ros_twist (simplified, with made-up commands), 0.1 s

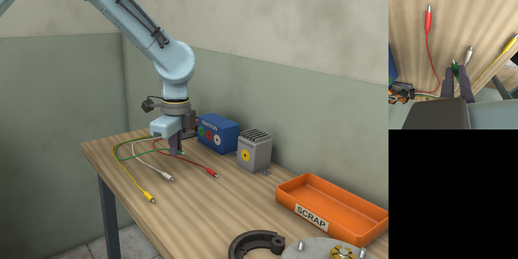R 573 26 916, 1 -1 -100, -87 -49 0, 9. Camera 233 -535 1230, 53 76 -38, 82 -57 1

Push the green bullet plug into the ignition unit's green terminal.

twist: {linear: {x: 0.119, y: 0.175, z: -0.003}, angular: {x: -0.01, y: 0.00, z: 1.29}}
gripper: {position: 0.000}
